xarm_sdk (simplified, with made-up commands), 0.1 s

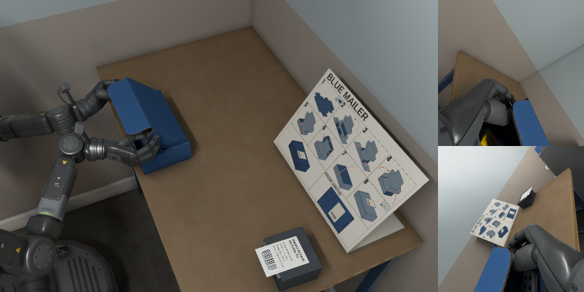R 526 -8 1004, 96 29 -2, 29 -95 -14, 0, tips 16 41 123, 21 56 125, 4 57 125, -12 58 122, -27 55 109. L 516 215 1001, 98 -22 -2, -21 -97 14, 2, tips 15 -40 123, 21 -56 125, 4 -57 124, -13 -57 122, -27 -55 109. Base. Camera 384 -799 1941, 25 57 -78, 92 -40 0
right.set_servo_cartesian([525.8, -8.2, 1003.7, -98.0, -81.7, -65.0])
right.set_gripper_position(4)
right.move_thumb(16.1, 41.0, 123.3)
right.move_index(21.1, 55.6, 124.7)
right.move_middle(4.3, 57.2, 124.5)
right.move_ring(-12.3, 57.6, 122.1)
right.move_little(-27.1, 55.4, 109.3)
left.set_servo_cartesian([516.0, 215.1, 1001.4, 100.2, -82.0, 67.2])
left.set_gripper_position(14)
left.move_thumb(15.4, -40.0, 123.3)
left.move_index(21.4, -55.9, 124.7)
left.move_middle(3.8, -57.2, 124.5)
left.move_ring(-12.6, -57.3, 121.6)
left.move_little(-27.2, -54.9, 109.3)
base.move(0.0, 0.0, 0.0)

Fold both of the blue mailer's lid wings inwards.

right.set_servo_cartesian([525.9, -7.3, 1001.2, -99.3, -81.6, -63.5])
right.set_gripper_position(0)
right.move_thumb(16.4, 48.1, 120.6)
right.move_index(20.9, 51.7, 123.5)
right.move_middle(4.3, 55.4, 124.2)
right.move_ring(-12.3, 56.4, 121.9)
right.move_little(-27.2, 54.8, 109.3)
left.set_servo_cartesian([516.8, 214.4, 1001.4, 101.1, -81.9, 66.1])
left.set_gripper_position(32)
left.move_thumb(15.6, -39.8, 122.9)
left.move_index(21.9, -57.4, 124.7)
left.move_middle(3.8, -59.7, 124.4)
left.move_ring(-12.5, -58.9, 121.4)
left.move_little(-27.2, -57.4, 109.3)
